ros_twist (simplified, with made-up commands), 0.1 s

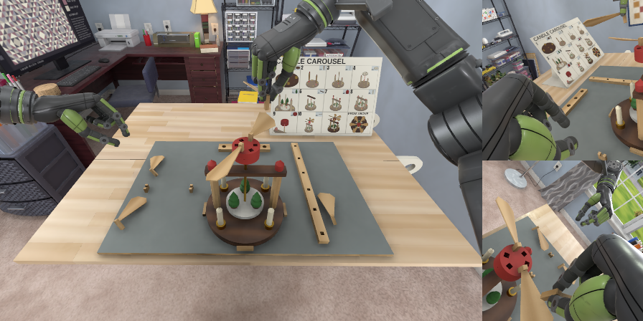R 506 -49 321, 4 13 -99, -29 95 11, 0, tips 16 36 125, 16 54 126, 6 45 62, -10 42 56, -22 41 51. L 475 267 240, -2 -56 -83, -71 59 -38, 3, tips 15 -34 124, 15 -61 126, 6 -43 74, -10 -40 66, -21 -39 59. Base. Head 0 42. Camera 107 1 500, 74 0 -67, 0 -100 0

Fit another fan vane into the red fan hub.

right_twist: {linear: {x: -0.110, y: 0.136, z: -0.083}, angular: {x: 0.13, y: -0.08, z: 0.34}}
right_gripper: {position: 0.000}
right_thumb: {thumb_x: 0.000, thumb_y: 0.000, thumb_z: 0.000}
right_index: {index_x: 0.000, index_y: 0.000, index_z: 0.000}
right_middle: {middle_x: 0.000, middle_y: 0.000, middle_z: 0.000}
right_ring: {ring_x: 0.000, ring_y: 0.000, ring_z: 0.000}
right_little: {little_x: 0.000, little_y: 0.000, little_z: 0.000}
left_twist: {linear: {x: 0.000, y: 0.000, z: 0.000}, angular: {x: 0.00, y: 0.00, z: 0.00}}
left_gripper: {position: 0.004}
left_thumb: {thumb_x: 0.000, thumb_y: 0.000, thumb_z: 0.000}
left_index: {index_x: 0.000, index_y: 0.000, index_z: 0.000}
left_middle: {middle_x: 0.000, middle_y: 0.000, middle_z: 0.000}
left_ring: {ring_x: 0.000, ring_y: 0.000, ring_z: 0.000}
left_little: {little_x: 0.000, little_y: 0.000, little_z: 0.000}
cmd_vel: {linear: {x: 0.000, y: 0.000}, angular: {z: 0.00}}
head: {pan: 0.00, tilt: 0.00}
